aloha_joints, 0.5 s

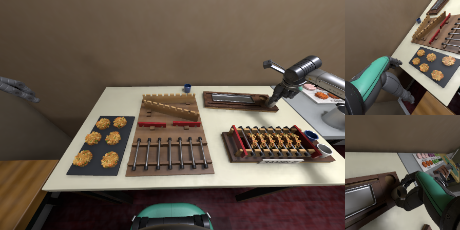R joints 71 70 -62 87 -135 79 -106, 562 -511 57, 1 -1 -100, 56 -83 1, 35, tips 15 21 124, 24 72 125, 6 72 125, -10 42 56, -22 42 51. L joints 70 123 -48 126 124 -60 -20, 346 394 220, 0 -1 -100, -90 43 0, 96, tips 15 12 123, 21 -106 124, 4 -106 125, -13 -107 122, -28 -104 102. Torso joints 234. Base. Camera 143 -3 424, 67 -2 -74, -3 -100 0
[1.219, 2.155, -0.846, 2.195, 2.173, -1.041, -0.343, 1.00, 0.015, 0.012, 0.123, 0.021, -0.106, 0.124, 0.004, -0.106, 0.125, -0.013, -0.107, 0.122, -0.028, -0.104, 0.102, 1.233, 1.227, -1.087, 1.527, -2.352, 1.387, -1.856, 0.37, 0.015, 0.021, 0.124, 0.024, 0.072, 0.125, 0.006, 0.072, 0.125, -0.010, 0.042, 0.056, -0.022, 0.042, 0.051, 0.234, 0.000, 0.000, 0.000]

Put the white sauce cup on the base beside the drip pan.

[1.219, 2.155, -0.846, 2.195, 2.173, -1.041, -0.342, 1.00, 0.015, 0.012, 0.123, 0.021, -0.106, 0.124, 0.004, -0.106, 0.125, -0.013, -0.107, 0.122, -0.028, -0.104, 0.102, 1.215, 1.226, -1.095, 1.523, -2.360, 1.365, -1.840, 0.37, 0.015, 0.020, 0.124, 0.024, 0.073, 0.125, 0.006, 0.073, 0.125, -0.011, 0.042, 0.057, -0.022, 0.042, 0.051, 0.234, 0.000, 0.000, 0.000]
